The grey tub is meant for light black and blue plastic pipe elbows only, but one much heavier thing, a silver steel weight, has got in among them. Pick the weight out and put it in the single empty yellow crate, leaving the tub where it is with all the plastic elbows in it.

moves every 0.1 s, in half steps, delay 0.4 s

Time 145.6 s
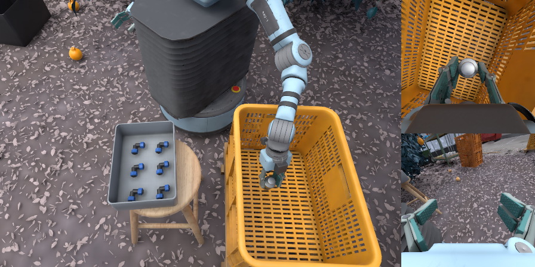C559 R409691513442529424427523564120e464627587 L564704325507596474404500472041e574631396

L482572526500494498500
L486554521498494498500
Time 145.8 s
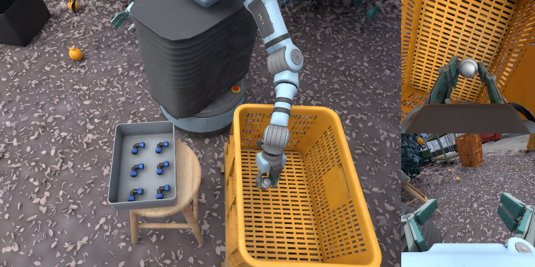C559 R409691513442529424427523564120e464627587 L563714329507597477405499470041e570636397

L489540516498496498500
L492530514498498498500
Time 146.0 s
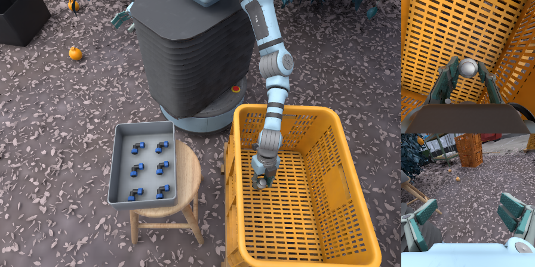C559 R409691513442529424427523564120e464627587 L562725332507597477406500467041e565641399

L494520509498498498500
L495516507
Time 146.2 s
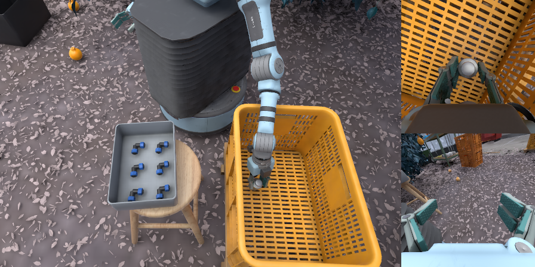C559 R409691513442529424427523564120e464627587 L560732334509597477406500465041e558644399

L497508505498498500500
hold
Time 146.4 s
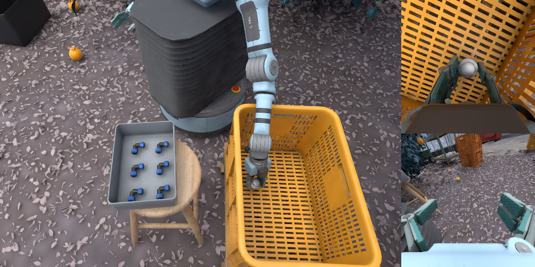C559 R409691513442529424427523564120e464627587 L559737336509597477407500464041e554645398

hold
hold
